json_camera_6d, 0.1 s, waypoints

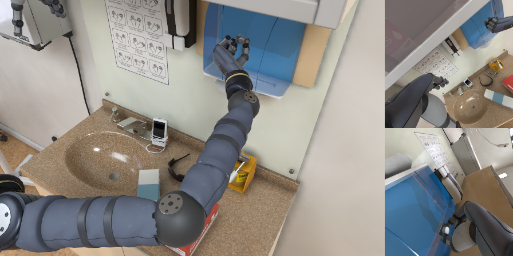R 129 -235 843, 49 -79 35, -85 -35 40, 5, tips 15 31 124, 16 57 125, 6 44 67, -10 40 59, -21 40 53. L -349 -245 716, 0 74 67, -53 57 -63, 96, tips 15 12 123, 21 -106 124, 4 -106 125, -13 -107 122, -28 -104 102. Camera 1042, 0 -74 -67
{"right": {"position": [0.129, -0.235, 0.843], "rotation": [0.189, 0.496, 0.848, -0.848, -0.352, 0.395], "gripper": 0.005, "thumb": [0.015, 0.031, 0.124], "index": [0.016, 0.057, 0.125], "middle": [0.006, 0.044, 0.067], "ring": [-0.010, 0.040, 0.059], "little": [-0.021, 0.040, 0.053]}, "left": {"position": [-0.349, -0.245, 0.716], "rotation": [0.849, 0.352, -0.393, -0.528, 0.571, -0.629], "gripper": 0.096, "thumb": [0.015, 0.012, 0.123], "index": [0.021, -0.106, 0.124], "middle": [0.004, -0.106, 0.125], "ring": [-0.013, -0.107, 0.122], "little": [-0.028, -0.104, 0.102]}}

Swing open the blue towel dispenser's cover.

{"right": {"position": [0.117, -0.214, 0.833], "rotation": [0.230, 0.428, 0.874, -0.848, -0.353, 0.396], "gripper": 0.000, "thumb": [0.018, 0.059, 0.112], "index": [0.022, 0.028, 0.110], "middle": [0.006, 0.044, 0.063], "ring": [-0.010, 0.041, 0.057], "little": [-0.021, 0.041, 0.051]}, "left": {"position": [-0.348, -0.245, 0.716], "rotation": [0.850, 0.352, -0.393, -0.527, 0.571, -0.629], "gripper": 0.096, "thumb": [0.015, 0.012, 0.123], "index": [0.021, -0.106, 0.124], "middle": [0.004, -0.106, 0.125], "ring": [-0.013, -0.107, 0.122], "little": [-0.028, -0.104, 0.102]}}
